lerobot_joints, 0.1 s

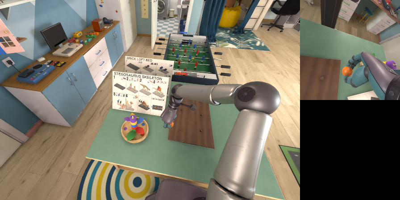R joints 1 53 39 87 -16 65 -123, 459 206 121, 25 -8 -97, -92 30 -26, 27, tips 15 24 124, 24 67 125, 6 66 125, -10 41 57, -22 41 52. Torso joints 683. Base. Camera 6 171 811, 63 24 -74, 36 -93 0
{"j1.pos": 1.4, "j2.pos": 53.0, "j3.pos": 39.3, "j4.pos": 87.0, "j5.pos": -16.3, "j6.pos": 64.9, "j7.pos": -123.2, "grip.pos": 28, "thumb_x.pos": 15.3, "thumb_y.pos": 24.3, "thumb_z.pos": 124.1, "index_x.pos": 23.6, "index_y.pos": 66.7, "index_z.pos": 125.2, "middle_x.pos": 5.5, "middle_y.pos": 66.1, "middle_z.pos": 125.4, "ring_x.pos": -9.8, "ring_y.pos": 41.2, "ring_z.pos": 57.3, "little_x.pos": -21.5, "little_y.pos": 40.8, "little_z.pos": 52.1, "t1.pos": 682.6, "forward.pos": 0.0, "left.pos": 0.0, "turn_left.pos": 0.0}

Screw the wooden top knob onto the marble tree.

{"j1.pos": -4.8, "j2.pos": 50.9, "j3.pos": 43.1, "j4.pos": 83.2, "j5.pos": -17.5, "j6.pos": 73.0, "j7.pos": -126.2, "grip.pos": 13, "thumb_x.pos": 17.2, "thumb_y.pos": 42.1, "thumb_z.pos": 119.1, "index_x.pos": 22.5, "index_y.pos": 58.4, "index_z.pos": 123.1, "middle_x.pos": 5.4, "middle_y.pos": 57.0, "middle_z.pos": 122.1, "ring_x.pos": -10.6, "ring_y.pos": 41.9, "ring_z.pos": 56.0, "little_x.pos": -21.4, "little_y.pos": 41.5, "little_z.pos": 50.8, "t1.pos": 682.6, "forward.pos": 0.0, "left.pos": 0.0, "turn_left.pos": 0.0}
